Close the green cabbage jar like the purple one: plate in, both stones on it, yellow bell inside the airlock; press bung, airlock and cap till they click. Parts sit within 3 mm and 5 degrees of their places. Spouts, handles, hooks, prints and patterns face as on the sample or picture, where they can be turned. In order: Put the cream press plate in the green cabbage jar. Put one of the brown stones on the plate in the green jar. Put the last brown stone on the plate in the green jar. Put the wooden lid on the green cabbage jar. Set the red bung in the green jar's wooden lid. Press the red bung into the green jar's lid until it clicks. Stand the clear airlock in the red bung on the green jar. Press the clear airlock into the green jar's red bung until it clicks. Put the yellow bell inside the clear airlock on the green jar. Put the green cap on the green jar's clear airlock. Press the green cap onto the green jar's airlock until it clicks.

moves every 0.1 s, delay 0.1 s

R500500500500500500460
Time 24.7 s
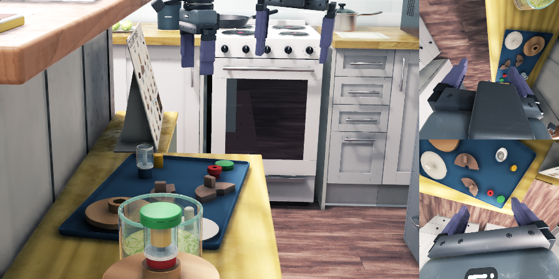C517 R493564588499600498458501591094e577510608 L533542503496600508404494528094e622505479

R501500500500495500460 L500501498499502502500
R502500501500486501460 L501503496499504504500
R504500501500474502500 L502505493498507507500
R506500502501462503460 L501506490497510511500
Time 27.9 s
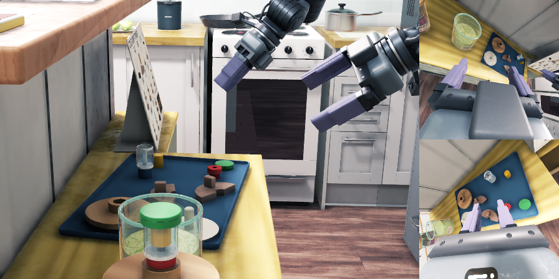C517 R506574594433573487520535591037e580487667 L538556478422558524497459591094e640466430

R499508500527471513500
R500509499518481509500
R500507500510490505500
hold
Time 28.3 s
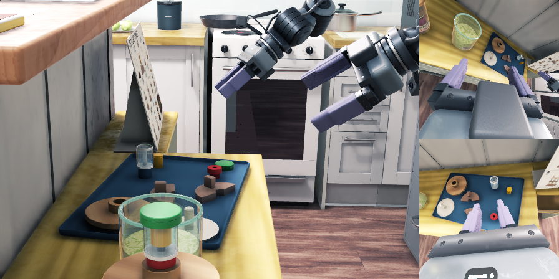C517 R506578594426566484480501598037e577488665 L538556478422558524497459591094e640466430

R500501500
hold
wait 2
B501503500
B502512500
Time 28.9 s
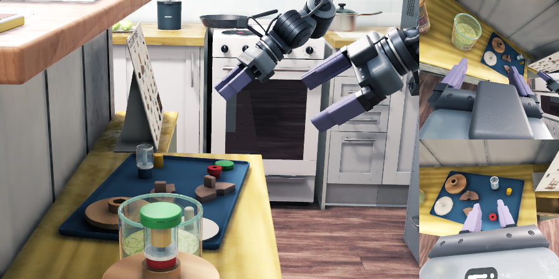C517 R506578594426565484479500598037e576488664 L538556478422558524497459591094e640466430

B504523500
R500501497 B506535500
B507544500
B509552499
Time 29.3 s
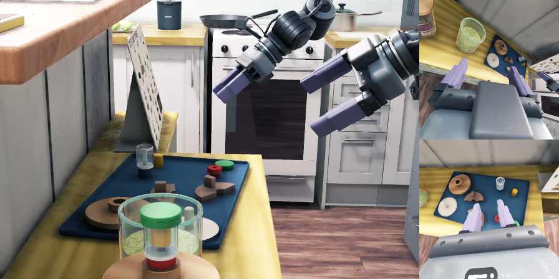C517 R504578585426566484479500598037e575488655 L536556469422558524497459591094e639466421

B510558499
B510561500
B510562500
B511562500
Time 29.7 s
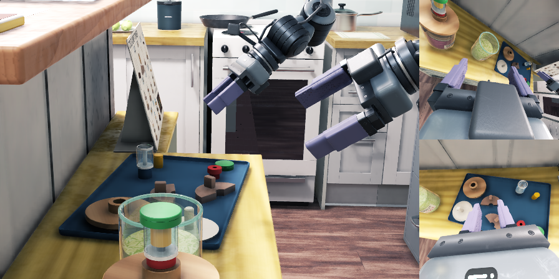C517 R499578556426565484479500598037e568488623 L530556441422558524497459591094e632466389

B511559499
B509554499
B508547500
B506538500
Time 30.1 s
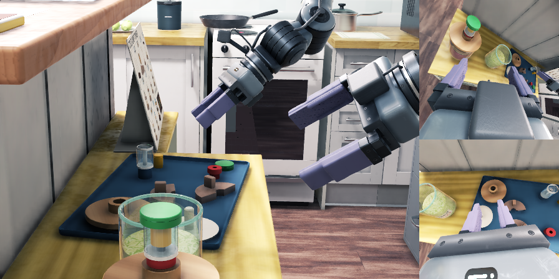C517 R494578533426565484479500598037e565488604 L525556418422557524498459591094e628466369

B505528500
B503517500
hold
hold
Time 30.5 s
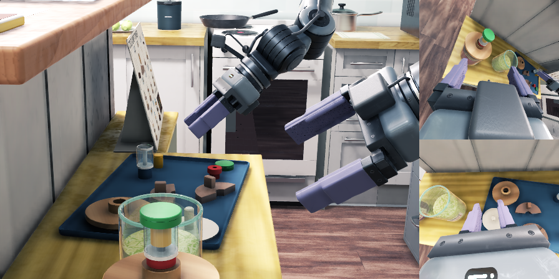C517 R491578519426565484479500598037e562488590 L523556404422558524498459591094e625466356

hold
hold
hold
hold
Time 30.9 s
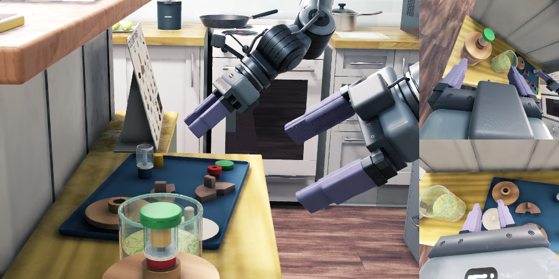C517 R492578520426565484479500598037e562488591 L523556405422558524498459591094e625466356

hold
R500502500 L500502500
R500508500e500508500 L500508500e500508500
R500515500e500516501 L500515500e500515499
R500521500e500521500 L500520500e500520500
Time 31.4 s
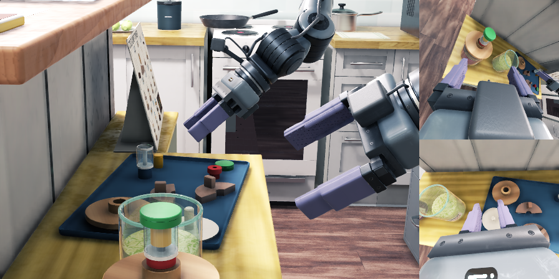C517 R492582520426566484479500598037e562492590 L523560405422558524498459591094e625470356

R500524500e500522498 L500525500e500523502
R500524500e500522498 L500525500e500523502
R500521500e500520500 L500521500e500520500
R500519500e500520500 L500519500e500519499
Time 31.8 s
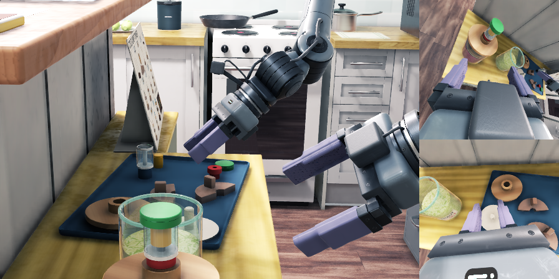C517 R491592520426565484479500598037e562499590 L523569405422557524498459591094e625478357

R500520500e500520500 L500520500e500520500
R500520500e500520500 L500519500e500519500
R500519500e500519500 L500519500e500519500
R500519500e500519500 L500519500e500519500
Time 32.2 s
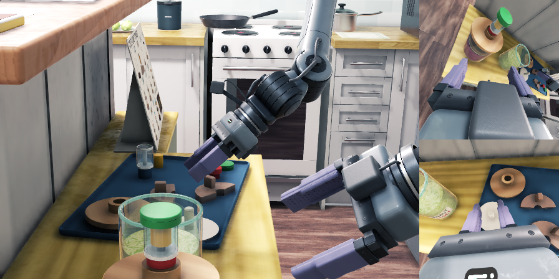C517 R491602520426565484479500598037e562510590 L523579405422558524498459591094e625489357

R500519500e500519501 L500518500e500519500
R500516500e500518502 L500516500e501517498
R500510500e500514503 L500511500e501512497
hold
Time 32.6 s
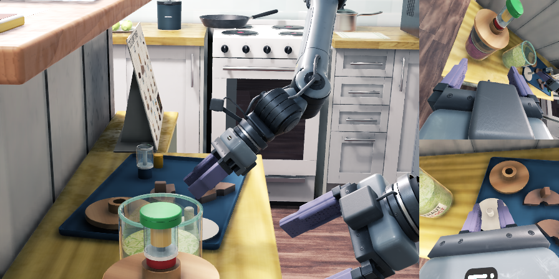C517 R491608520426566484479500598037e562518590 L523586405422558524498459591094e625496356

hold
L500500500
hold
hold
R498507498
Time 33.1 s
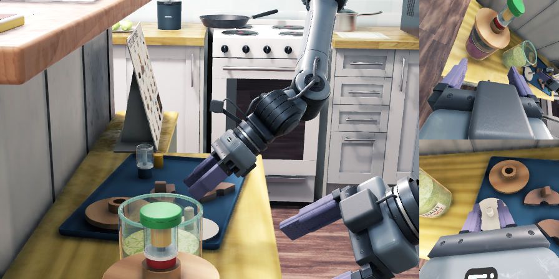C517 R491608520426565484479500598037e562518590 L523586405422558524498459591094e625496356

R496515496500499500500
R494519495
R493519496500499500500
R495515498
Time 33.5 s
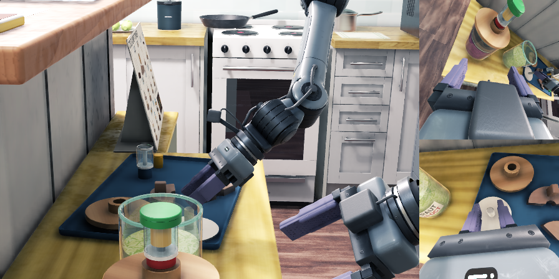C517 R490614519426565484478500598037e561521587 L523586405422558524498459591094e625496356

R497509500
R499504500
hold
hold
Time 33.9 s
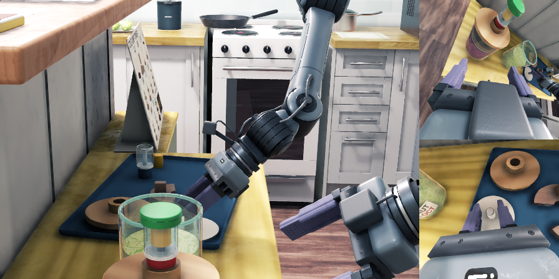C517 R488618518426565483478500597037e560523584 L523586405422558524498459591094e625496356

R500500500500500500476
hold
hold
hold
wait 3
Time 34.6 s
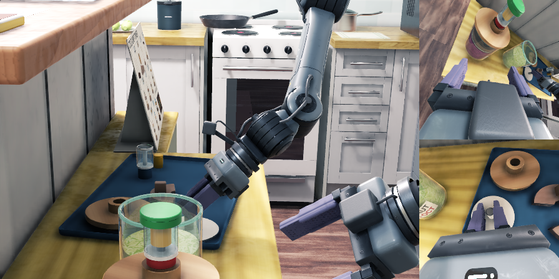C517 R488618518426565483478500597018e560523584 L523586405422558524498459591094e625496356

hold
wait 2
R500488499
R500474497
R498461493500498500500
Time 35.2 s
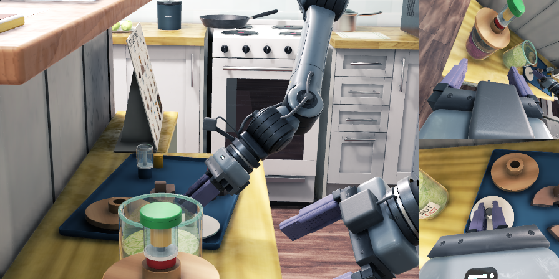C517 R488613518426566483478500597018e560521587 L523586405422558524498459591094e625496356

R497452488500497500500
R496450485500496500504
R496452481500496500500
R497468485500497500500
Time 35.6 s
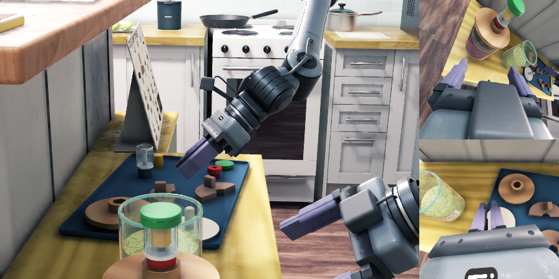C517 R487594512427566480473500596013e559515593 L523586405422558524498459591094e625496356

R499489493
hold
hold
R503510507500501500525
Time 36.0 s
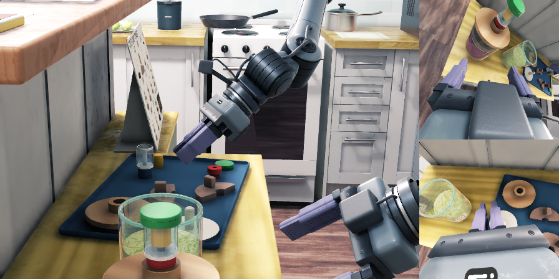C517 R487588509428566479471500596012e558514594 L523586405422558524498459591094e625496356

R507521514500502500500
R511532519500504500500
R511537521500504500500
R508532514500503501500
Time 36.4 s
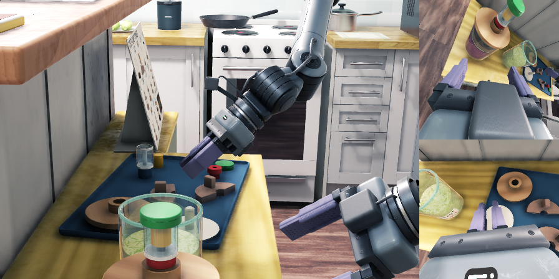C517 R491601517427566482476500597031e562516593 L523586405422558524498459591094e625496356

R503523507
R501513503500501500500
R500504501
hold
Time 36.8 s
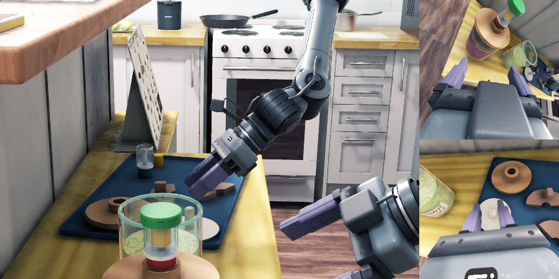C517 R492608519426565483478500597037e563518590 L523586405422558524498459591094e625496356

R500500500
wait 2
R497507500
R495515499
R493518498
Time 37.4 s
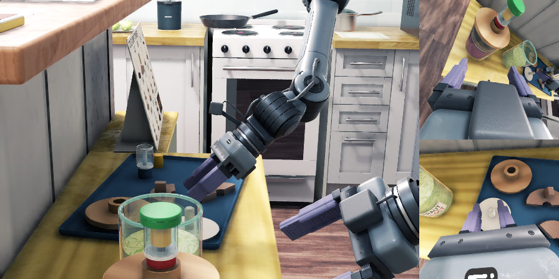C517 R490611519426565483478500598037e562520588 L523586405422558524498459591094e625496356

R494518498
R495514499
R497509500
R499504500
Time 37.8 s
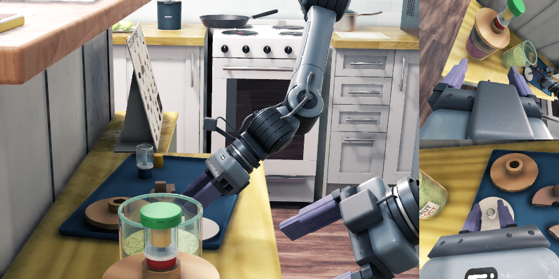C517 R488617518426565483478500597037e561522585 L523586405422558524498459591094e625496356

R500501500
hold
hold
R500500500500500500475
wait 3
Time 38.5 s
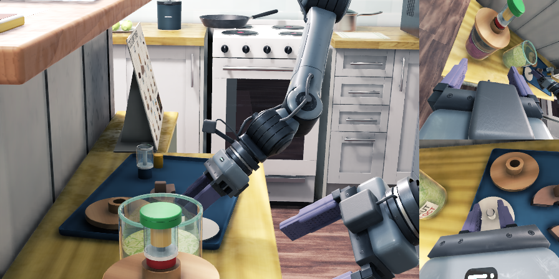C517 R488618518426565483478500597025e561523584 L523586405422558524498459591094e625496356

hold
hold
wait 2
R500488499
R500474498
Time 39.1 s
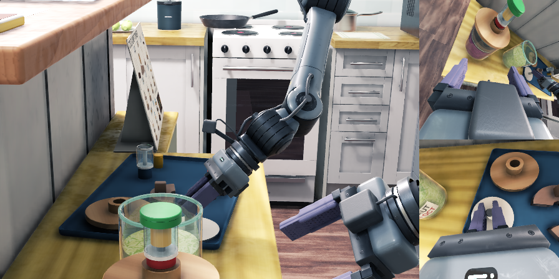C517 R488617518426566483478500597017e561522585 L523586405422558524498459591094e625496356

R498460493500498500500
R497452488500497500500
R496449484499496500500
R496450481499496500500
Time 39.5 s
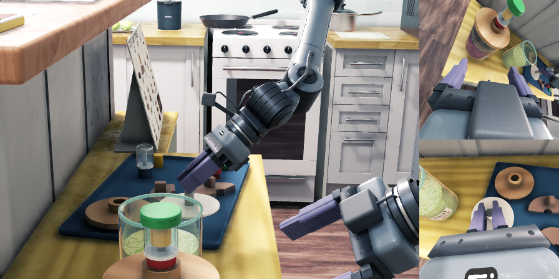C517 R488599514427566481475500597017e560515593 L523586405422558524498459591094e625496356

R495455474500496501500e489493503
R494463465500495501500
R492475456500496500500
R491485451500496500500
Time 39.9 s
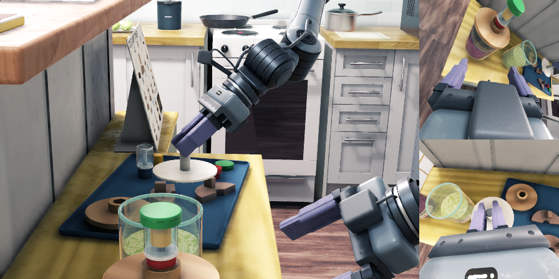C517 R486580501428566476468500595017e554516590 L523586405422558524498459591094e625496356

R490493447500496500500
R490498447500496500500
R491501448500496500500
R492503452500496500500
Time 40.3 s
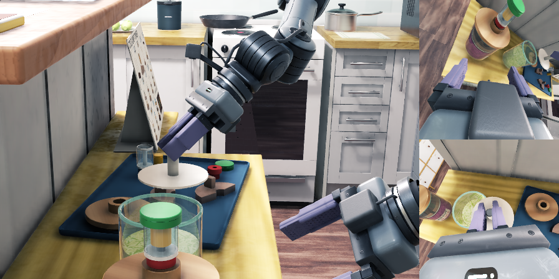C517 R482578481430566473463500593017e548523578 L523586405422558524498459591094e625496356

R494506464499497500500
R496507478
R498505491
R500502498
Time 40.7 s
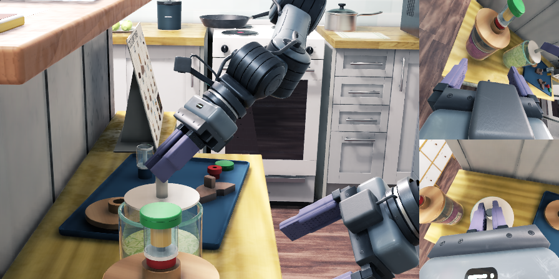C517 R479581464431566469460500591017e543528564 L523586405422558524498459591094e625496356

hold
hold
hold
R499502501
R499505501501500500500
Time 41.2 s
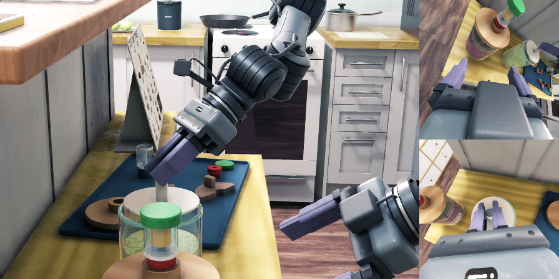C517 R479581464431565469460500591017e543528564 L523586405422558524498459591094e625496356

R500509500
R500513500
R500517500
R500520500
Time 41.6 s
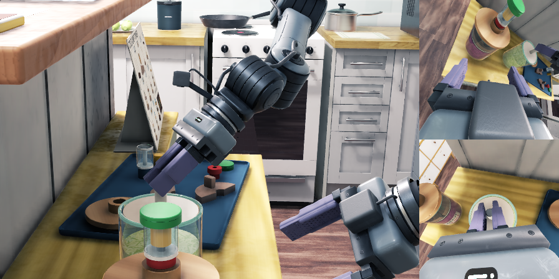C517 R479587464431566470460499591017e544529562 L523586405422558524498459591094e625496356

R500522500
R501521500
R501517500
R500513500
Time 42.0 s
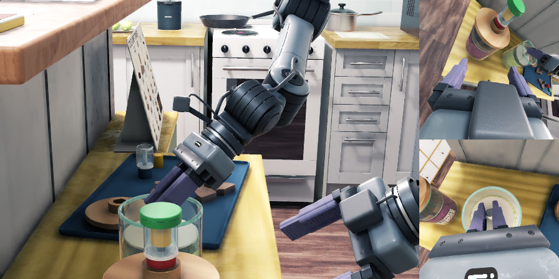C517 R479595464431566470459499591017e545530560 L523586405422558524498459591094e625496356

R500507500
hold
hold
R500501500500500500510
R500501500500500500508
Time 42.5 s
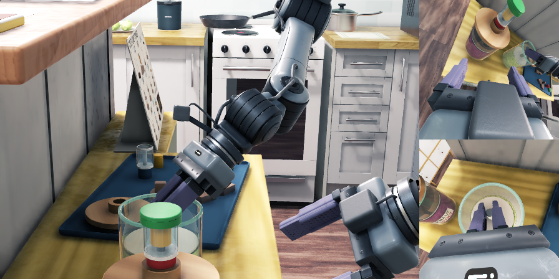C517 R479598464431566470460500591017e545531559 L523586405422558524498459591094e625496356

hold
hold
hold
hold
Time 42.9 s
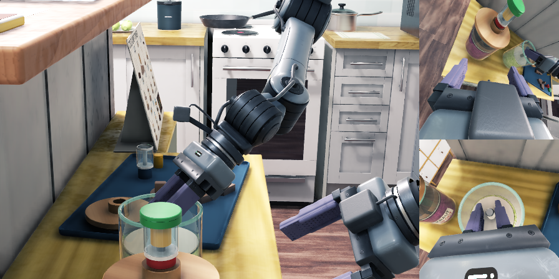C517 R479598464431566470460500591025e545531559 L523586405422558524498459591094e625496356

hold
hold
R500487500500500500504
R500474503
R498471518500502500500
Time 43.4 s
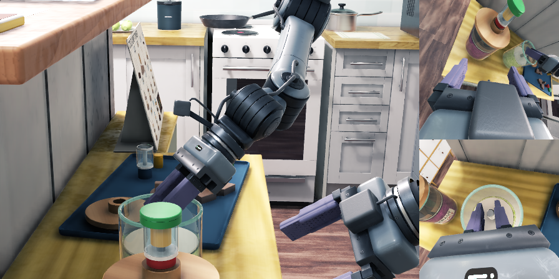C517 R479594464431566470459500591025e545530560 L523586405422558524498459591094e625496356

R498475535500504499500
R498486547501505498500
R497497553501506497500
R497505554500506497500
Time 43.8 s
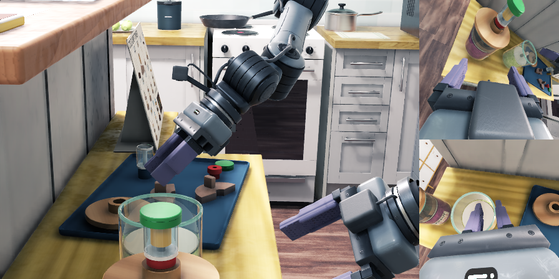C517 R478586481431567475465500594029e546525572 L523586405422558524498459591094e625496356

R497509553500506498500
R498512552500506498500
R498515552501506497500
R497515553501506497500
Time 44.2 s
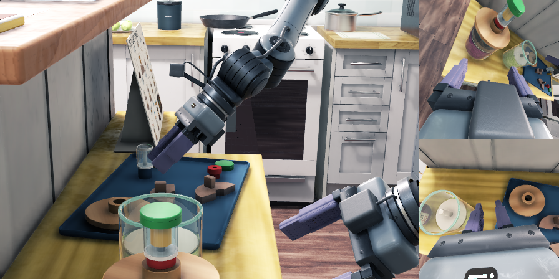C517 R477590504431570481474501597029e552518587 L523586405422558524498459591094e625496356

R497514553500506498500
R498515553500507498500
R498515552501507497500
R497515552501506497500
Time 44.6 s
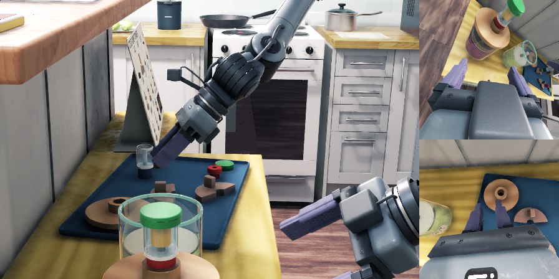C517 R475597528433573489484501599029e557511596 L523586405422558524498459591094e625496356

R497515553501506498500
R499516551501506497500
R499518546500506497500
R498518531500504498500
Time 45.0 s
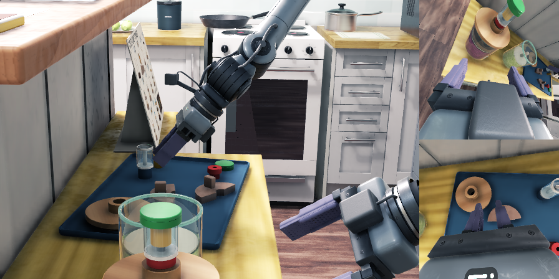C517 R474605553435576496495500600029e561505602 L523586405422558524498459591094e625496356

R499517516501502499500
R500511505
hold
R500501500
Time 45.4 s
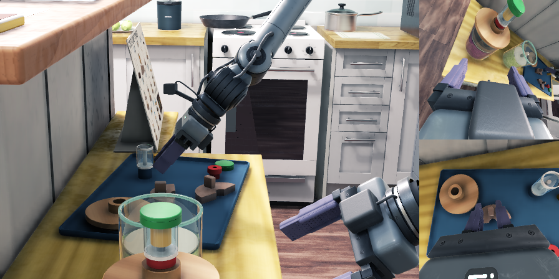C517 R474610557436577498496500600029e561506601 L523586405422558524498459591094e625496356

hold
hold
hold
R500511500
R500523500
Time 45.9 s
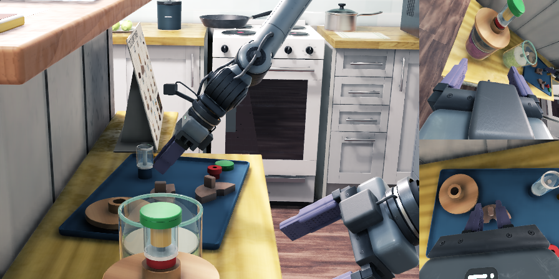C517 R474610557436577498496500600029e561507601 L523586405422558524498459591094e625496356

R501523499
R500517499
R500509501
R500503501
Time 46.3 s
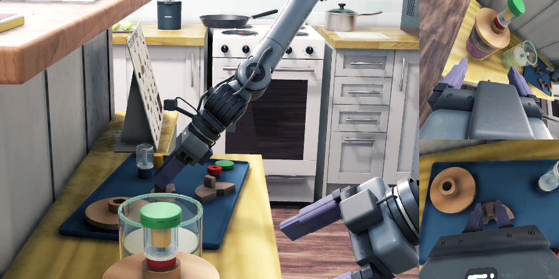C517 R473619557436577498496500600029e559512596 L523586405422558524498459591094e625496356

hold
hold
R500500499499500500480
hold
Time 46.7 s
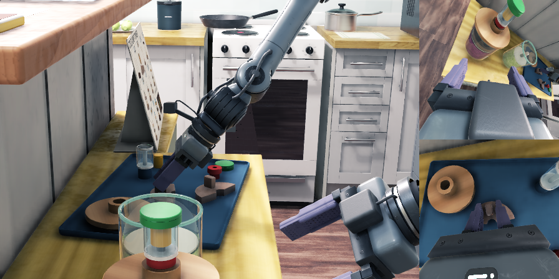C517 R473620557436577497496500600029e559512596 L523586405422558524498459591094e625496356

hold
hold
hold
hold
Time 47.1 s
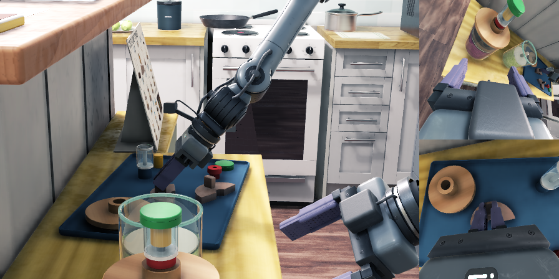C517 R473620557436577497496501600014e559512596 L523586405422558524498459591094e625496356

hold
R500500500500500500495
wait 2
R500488498
R500476493500502500500
R499469482500507500500
R500467468500513500500
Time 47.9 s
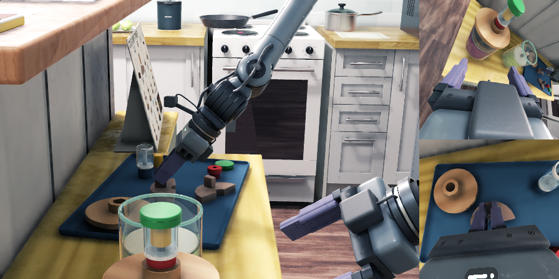C517 R474614556436577498498500600014e560510598 L523586405422558524498459591094e625496356

R500469460500516501500
R500471458500516501500
R500472457500515500500
R500473457500515500500
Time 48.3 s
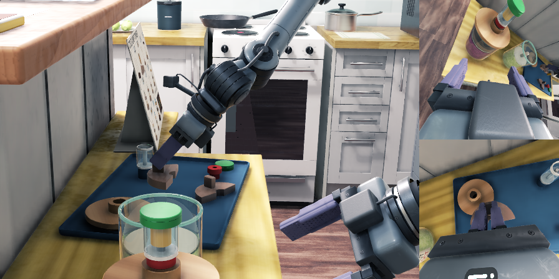C517 R474601540437576512519500598014e559514594 L523586405422558524498459591094e625496356

R500473457500516500500
R500473457500516500500
R500475456500516501500
R500477456500516501500
